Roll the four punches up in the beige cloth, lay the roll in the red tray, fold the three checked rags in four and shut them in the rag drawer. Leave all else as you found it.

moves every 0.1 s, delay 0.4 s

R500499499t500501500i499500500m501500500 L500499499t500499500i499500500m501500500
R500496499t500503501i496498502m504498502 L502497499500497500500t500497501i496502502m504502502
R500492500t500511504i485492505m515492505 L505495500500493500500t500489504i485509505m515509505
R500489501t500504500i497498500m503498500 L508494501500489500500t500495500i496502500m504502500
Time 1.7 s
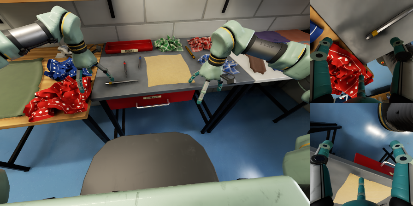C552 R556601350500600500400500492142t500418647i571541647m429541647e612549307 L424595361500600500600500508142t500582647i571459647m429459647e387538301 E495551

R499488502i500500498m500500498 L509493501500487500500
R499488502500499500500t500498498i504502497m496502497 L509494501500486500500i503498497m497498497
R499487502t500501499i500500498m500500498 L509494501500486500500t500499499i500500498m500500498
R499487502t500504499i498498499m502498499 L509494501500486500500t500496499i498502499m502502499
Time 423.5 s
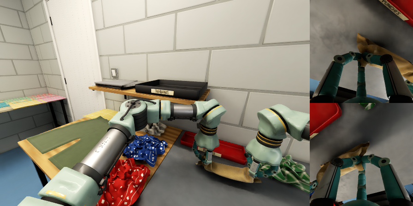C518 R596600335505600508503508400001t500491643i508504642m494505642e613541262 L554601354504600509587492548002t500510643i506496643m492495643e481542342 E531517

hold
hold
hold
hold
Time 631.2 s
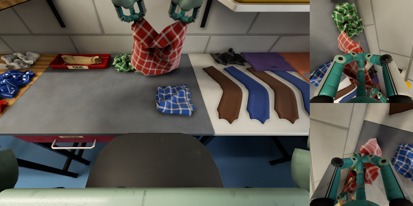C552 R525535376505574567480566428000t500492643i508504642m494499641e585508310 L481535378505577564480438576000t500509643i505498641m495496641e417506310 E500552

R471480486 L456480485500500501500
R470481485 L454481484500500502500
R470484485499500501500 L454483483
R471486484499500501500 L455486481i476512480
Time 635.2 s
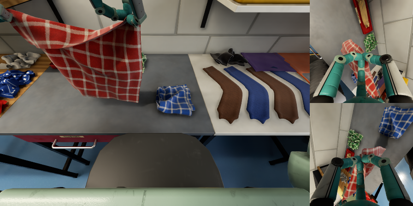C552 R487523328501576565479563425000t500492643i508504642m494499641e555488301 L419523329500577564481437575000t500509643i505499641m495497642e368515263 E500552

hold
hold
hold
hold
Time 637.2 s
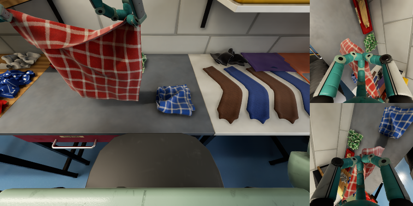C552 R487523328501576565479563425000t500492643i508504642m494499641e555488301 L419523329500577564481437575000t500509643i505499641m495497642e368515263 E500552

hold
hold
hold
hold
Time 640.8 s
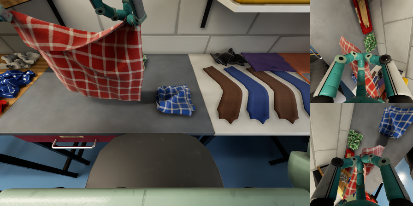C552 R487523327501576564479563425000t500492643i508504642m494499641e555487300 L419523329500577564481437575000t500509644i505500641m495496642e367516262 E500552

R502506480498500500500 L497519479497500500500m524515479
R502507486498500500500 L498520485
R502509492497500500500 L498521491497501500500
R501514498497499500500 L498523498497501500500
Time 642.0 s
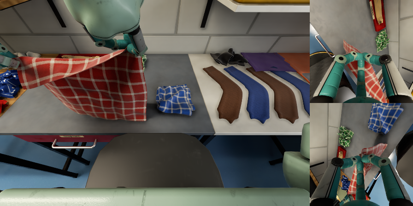C552 R487535317501582557481556420000t500492643i508504642m494499641e553493306 L415544318501582558484443581000t500509644i505500641m495496642e361530257 E500552

R501520522496499499500 L501518522496500500500
R501520524496499499500 L501517523497500500500
R502519524497499499500 L502517523497501501500
R502519525497499500500 L502517523497501501500
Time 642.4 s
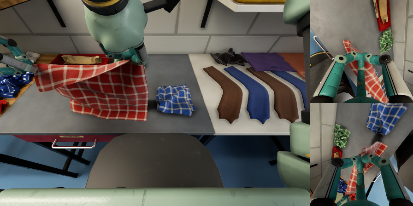C552 R487544323501585553483553417000t500492643i508504642m494499641e554500312 L415552323501585553485447584000t500509644i505500641m496496642e361532260 E500552

R502519525497499500500 L502517524497501501500
R502518526497499500500 L501516524497500500500
R502518526497499499500 L501516524497501500500
R502518525497499500500 L501516524
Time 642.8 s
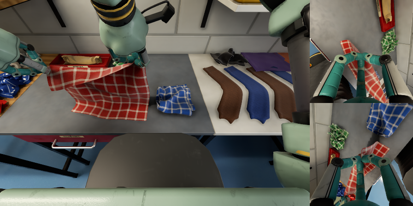C552 R487551331501587549484549414000t500492643i508504643m494499641e555506316 L416559331501587550486451586000t500509644i505500641m496496642e362532265 E500552

R502519524498499500500 L501516523498501501500
R501520524498499500500 L502516523498501501500
R501520523498499500500 L502516522
R501521523 L501517521498500500500
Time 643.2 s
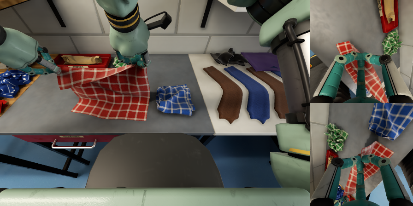C552 R488557339501589546486546412000t500492643i508504643m494499641e557512319 L416565339501589546486455588000t500509644i505500641m496496642e364532270 E500552

R502520522499498501500 L501518521498500500500
R502521522499498501500 L501518521
R502521522 L502517521499501501500
R502521522498499500500 L502517520499501501500
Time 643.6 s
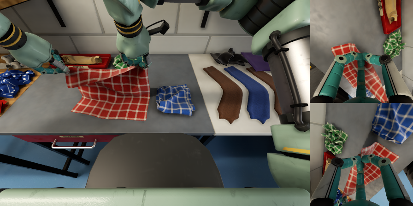C552 R488564347501590543487543411000t500492643i508504643m494499641e557518322 L416570347501590544488457589000t500509644i505500641m496496642e366533275 E500552

R502521522 L501517520498501501500
R502521522498499500500 L501518520
R501522521 L501518520
R501522521499499501500 L501518520499501500500
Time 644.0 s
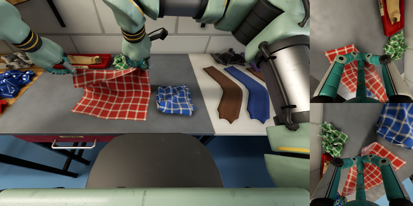C552 R488571355500591542488542410000t500492643i508504643m494499641e558524324 L416577354501591542488459590000t500509644i505500641m496496642e368534280 E500552

R501522521499499501500 L502517519
R502522521499499501500e497524506 L502518519499501500500
R502522521e497523505 L502517519
R502522521499499501500e496523505 L501518519499500501500e510504516
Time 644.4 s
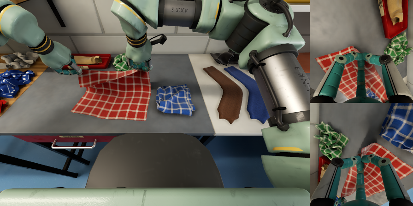C552 R488579362499592540489540409000t500492643i508504643m494499641e558530326 L416583361501592540489460591000t500509644i505500641m496496642e370536285 E500552

R501522521e495522504 L501517519
R501522521499498500500 L501517519
R501522521 L501517519500501500500
R502523520 L501518519
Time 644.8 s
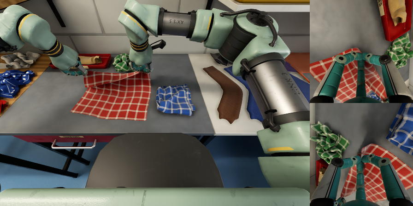C552 R489587370498592539489538408000t500492643i508504643m494499641e557537327 L417589368501592539490462592000t500509644i505500641m496496642e373538290 E500552

R502520518500499501500 L501516516500501500500
R502513511 L502510510
hold
hold
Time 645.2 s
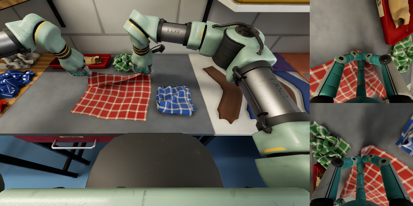C552 R488595377497593537491537408000t500492643i508504642m494499641e555543328 L417596374501593538490462592000t500509644i505501641m496496642e376540295 E500552

hold
hold
hold
hold
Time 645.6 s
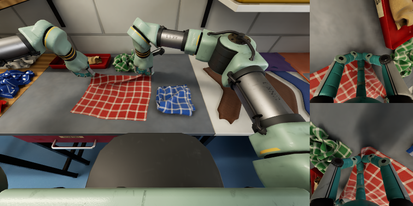C552 R489599380497593537491537407000t500492643i508504642m494499641e555546328 L417600378501593538491463592000t500509644i505501641m496496642e378542296 E500552

hold
Rm523491482 L500498499i476510481
R501498499t500511493i482490488m515495490 L499498499t500487492i484506490m515510488
Rt500498500i498499499m499504501 Lt500501500i501496501m499500500
R501497499t500489503i508505503m489510505 L499497499t500509502i510491505m489495504
R502497499t500485504i512508504m485513506 L499496499500499501500t500515502i517487505m483492504
R502496499t500488503m487511505 L499495499t500509502i511492504m489495503
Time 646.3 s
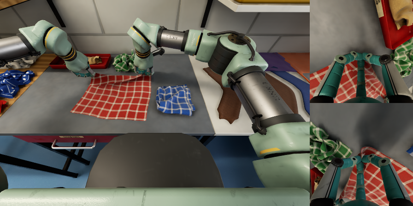C552 R489599381496593537491537407000t500491643i509504643m494499641e555546329 L417600378501593538491462592000t500509644i505500641m496496642e377542297 E500552

R502496499t500491501i509506502m491506502 L499495499t500509501i510493502m490494502
R502494497t500497500i504502500m496502500 L499494498499500500500t500504501i505497501m495497501
R502487491498502500500t500497500i503502500m497501500 L499488493497500500500t500505500i505497500m495497500
R502479483495503501500t500498500i503502500m497501500 L499480486495500500500
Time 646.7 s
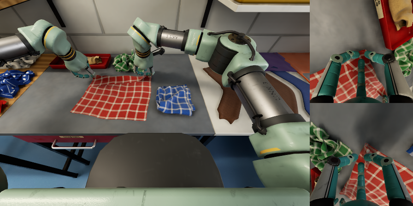C552 R489599381496593537491537407027t500478647i518510646m482511646e555546329 L416599378501593538491462592025t500522646i517490646m483490646e377541296 E500552

R502473474492505501500t500498500m498501500 L498475477492500500500t500502500i502499500m498499500
R502473466490506501500 L498476471491500500500
R502481462490506501500 L498483468490500500500
R501490462491506501500t500499500 L499490468491501500500t500501500i501499500m499499500
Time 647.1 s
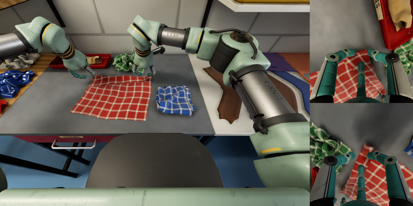C552 R489596379497593535490535407037t500473647i523513647m477513647e556543328 L416596376500594535490465593037t500527647i523487646m477487647e377540296 E500552

R501497463492506500500 L500496469491501501500
R500499462492505500500 L500498469492501501500
R501499461492505500500 L500500468492500501500
R501500460493505500500m499501500 L500500468493501500500i501500500
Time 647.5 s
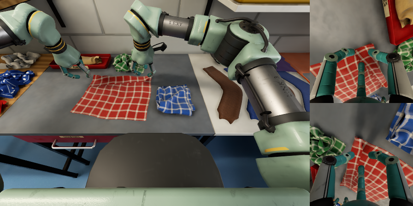C552 R490589367498597526483525405040t500472647i524514647m476514647e557538328 L415591366500597526491474596039t500528647i524486647m476486647e376536293 E500552

R501502459493505500500 L501501467493501500500
R501503459493505500500 L501502467493501500500
R500504458493505500500 L501503466494501500500
R500506457494505500500t500499500i501500500e500513502 L502504466494501500500t500501500m499500500
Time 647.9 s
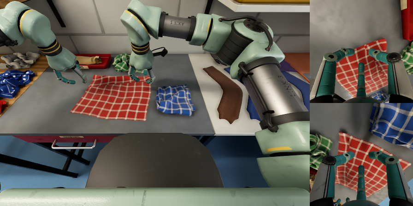C552 R489589355499598518477517404040t500471647i524514647m476514647e558538327 L414591356500598517492483598041t500528647i524486647m476486647e373535289 E500552

R500508455494504500500 L502505465494501500500
R500510454495504500500 L502507464495501500500
R500512453495504500500 L503509463495501500500
R499513454496504499500 L503510465496501500500
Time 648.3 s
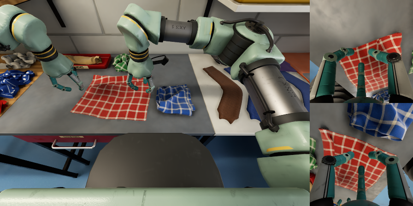C552 R489591341499599511472510405041t500471647i525514647m475514647e559540328 L414592345500599510493490599041t500529647i525486647m475486647e370535284 E500552

R500509466 L502508475
L501504486498500500500
R501501493499500500500
hold
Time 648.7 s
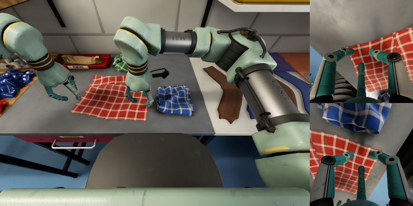C552 R488595326500600505467505406042t500471647i525514647m475514647e558545329 L415595334500600505494495600042t500529647i525486647m475486647e367538279 E500552

hold
hold
hold
hold
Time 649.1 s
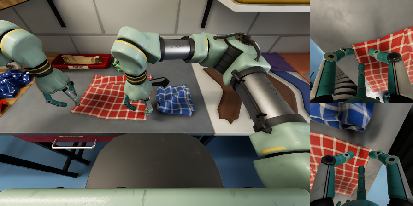C552 R489596322501600504466504406042t500471647i525514647m475514647e557546329 L415597331500600503494497600042t500529647i525486647m475486647e366539278 E500552

hold
R501499500
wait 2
R500504498 L501503498e501498501
R500508497499500500500t500501500 L501508497499501500500
R500512496 L501512497
R500513496498500500500 L501513497499501500500
R500514495 L501513497499501500500
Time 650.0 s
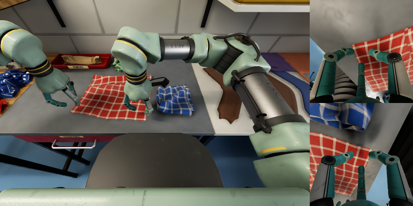C552 R488597322500600504467504406042t500471647i525514647m475514647e557547329 L415597331500600503494497600042t500529647i525486647m475486647e366538278 E500552

R500514495498500501500i499500500m501500500 L501513497t500499500i499500500m501500500
R500514495 L500513497499501500500
R500513496498500501500 L500512497
R500509497 L500509498499500501500
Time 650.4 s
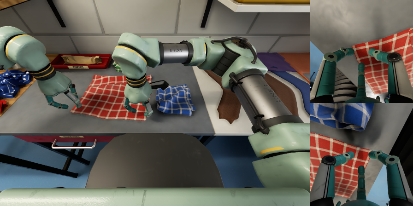C552 R488601321501600502466502406042t500472647i525514647m475514647e557550329 L415601330500600502495498600042t500529647i525486647m475486647e366539278 E500552

hold
hold
L501499499500500500500
hold
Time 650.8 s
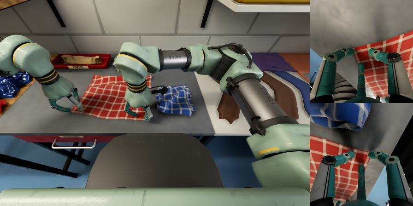C552 R488605320500600500467500406041t500472647i525514647m476514647e557554329 L415605329500600501496499600041t500528647i524486647m475486647e366541278 E500552

hold
hold
Rm499500500
L501499500
hold
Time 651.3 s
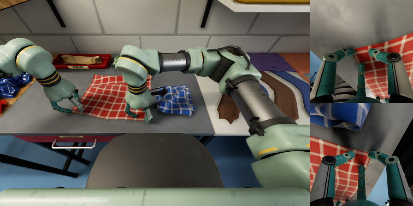C552 R488606320500600500467500406041t500472647i524514647m475514647e557555329 L415606329500600500496500600040t500528647i524486647m476485647e366541279 E500552

Lm500501500
hold
Rm500499500 Lm499501500
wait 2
R501500499 L501500499
R501501499 L501501499
R501502499m500501500 L501502499i501500500
hold
Ri501500500
R501503499 L500503499
hold
Lt500501500m499500501
Rt500504499i496498499m504498499 Lt500497499i497502499m503502499
Rt500510496i488493495m512493495 Lt500490497i489507496m511506496
Rt500516494i480489491m520489491 Lt500484494i481511491m519511491
Rt500515494i482490491m519489491 Lt500484493i480511490m520511490
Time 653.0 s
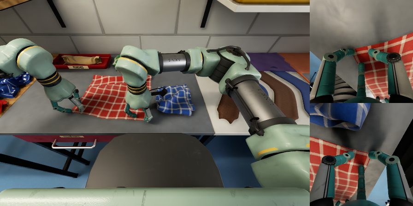C552 R488606320499600500466500406041t500472647i525514646m475514646e557555330 L415606330500600501496499600040t500528647i525486646m476486646e366542279 E500552

R500500499t500507498i492495497m509495496 Lt500492498i490506496m511506496
R501500499t500500501i501500502m499500502 L501500499t500514506i514492508m486492508
R501499499t500497503i505503505m495503505 L501498499t500516507
Rt500498503 Lt500515505i514491506
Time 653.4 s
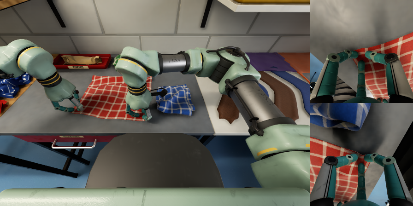C552 R488607320500600500467500406006t500486641i508505639m492505639e557555329 L414607330500600500496500600006t500514641i508495639m492495639e366542279 E500552

Rt500500502i501501502m499501502 Lt500512504i510493503m490493503
Rt500502501i498499500m502499500 Lt500511503i509494502m491494502
R501500499m503498499 Lt500510503i508495503m491494503
Rm502499500 Lt500510503i508495503m491495503
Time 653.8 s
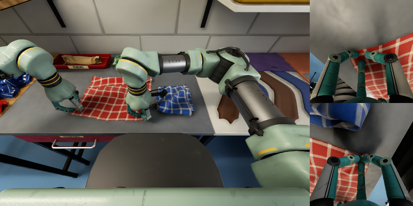C552 R488607320500600500467500406009t500486643i510506642m490506643e557556329 L415607329500600501496499600024t500521645i517491645m483491645e366542279 E500552

Rt500499501i500500501m500500501 Lt500505502i504497502m496498502
R501501499t500498502i502501502m498501502 Lt500497499i497502499m503502499
R501502499t500495503i505503503m495503503 Lt500493498i492505497m508505497
R501503499t500493503i507504503m493504503 Lt500491497i490506496m510506496
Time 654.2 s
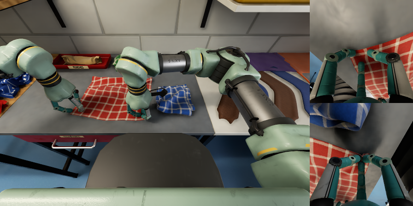C552 R488607320500600500467500406005t500488643i509505643m491505643e557555330 L414607330500600501496499600035t500526646i522487646m479487646e366542279 E500552

Rt500494503i506503503 Lt500491497i490506495m510506495
R501503499t500493503i506503503m494504503 L501502498t500489496i487507494m513508494
Rt500493503i506503503m494504503 Lt500507504i508495505m492495505
Rt500492504i507504504m493504503 L501501499t500512505m489493506
R501499499500500500500t500492504i507504504m493504503 L501499499t500515507i512493506
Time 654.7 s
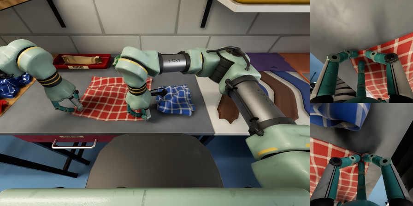C552 R488607320499600500467500406010t500487644i511507644m489507645e557555329 L414607330500600501496499600015t500517643i512493642m488493642e366542279 E500552

Rt500492504i508504504m493504503 Lt500514505i510495503m490495503
Rt500492503 L500501500t500513505i509495503m491495503
Ri507503502 Lt500513504i508495503m492496503
Lt500513504i508495503m493496503
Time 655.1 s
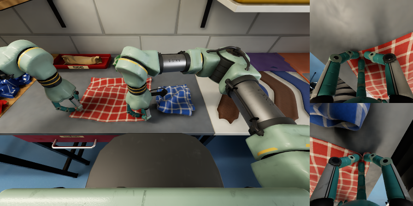C552 R488607320499600500467500406016t500484646i513508646m486509646e557555330 L415607329500600501496499600018t500518644i514492644m485491644e366542279 E500552

R501502500m498500501 Lt500513504
Rt500498501i504501501m499500501
Ri503500501m500499500
R501503500t500504499i497498499m504497498 L500503500t500500501i499500500m501500500
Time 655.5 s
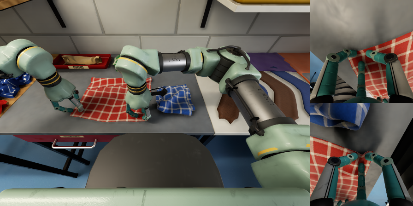C552 R487606320499600500467500406024t500480648i516510647m482511647e557555330 L415607330500600501496499600029t500523646i520489646m480489646e366542279 E500552

Rt500510496i490493495m511493495 Lt500490497i489506496m511506496
Rt500514493i484490491m516491491 Lt500483493i479512490m519510490
R501503499t500512494i486491492m514492492 Lt500483492i480512489m520511489
Rt500505498i493496497m507496497 Lt500492497i490506496m510505496
R501501498t500503499i496498498m504498498 Lt500499501i499501501m501500502
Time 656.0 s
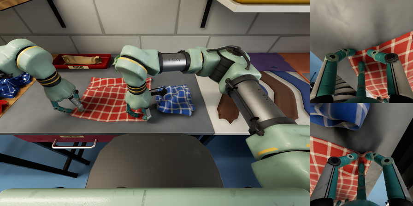C552 R487606320499600500466500406021t500482647i516510647m484509647e557555330 L415606330500600501496499600032t500524647i522487647m480489646e366542279 E500552

Rt500502500i498498499m503499499 L501500499t500501502i501499502m497497503
R501502499t500501500i500499500m501500500 L501502499i502499502m497497503
R501503499t500499501i501500501m499501501 Lt500502502i503499502m497497503
Ri502501501m498501501 Lt500503502i503499502m497497502
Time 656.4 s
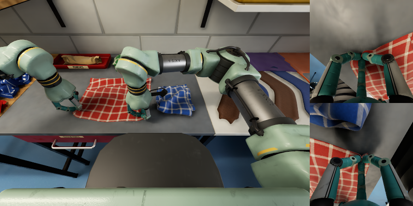C552 R488607320500600500466500406003t500489644i507505643m492504643e557555329 L415607329500600501496499600003t500511642i508495642m493497640e366542279 E500552

Rt500498502i503501502m497502502 L501503498t500504503i503499502
Rt500497502i504501502m497502502 Lm496497502
Rt500500501i500499500m501500500 Li503498501
Rt500501500i498498499m503498499 Lt500506503i504497502m495497503
Rm502499499 Lt500508503i505497502m494496503
R501502499i499499500 L500503498i506497502m493496503
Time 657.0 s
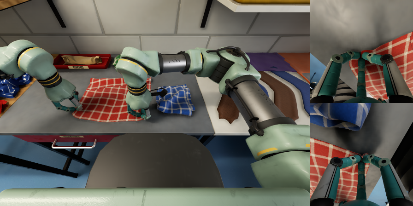C552 R487607320499600501466500406004t500490644i508506644m492505644e557555330 L415607330500600501496499600008t500511644i511493644m490495644e366542279 E500552

Rt500499501i500499500m500500501 Lt500509503i506496502m492495503
R501503498m499500500 L500503499t500510504i506496503m492494504
Rt500502500i498497499m503498499 Lt500506503i503498502m495496503
Rt500505498i493495496m507496496 L500502499t500503502i500500501m499498502
R501503499t500506498i492495496m508495496 Lt500498500i495503498m504501499
Ri493495496m507496496 L500503499t500494498i490506495m509504496
Rt500509496i489492493m512493493 Lt500489495i484509491m515507492
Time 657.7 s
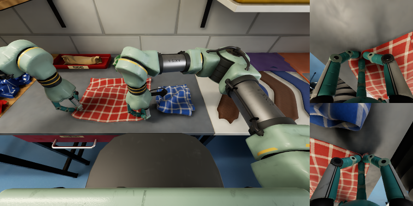C552 R487607320499600501466500406003t500490644i508505644m492505644e557555330 L414607330500600501496499600013t500514644i514492645m488494644e366542279 E500552

Rt500511495i487491491m514492491 Lt500489494i485509490m516509490
R501502498t500516491i481488486m520488485 Lt500486492i480511486m520511486
Ri481487485
Rt500516491 L501502499
R501503499 Li482510487
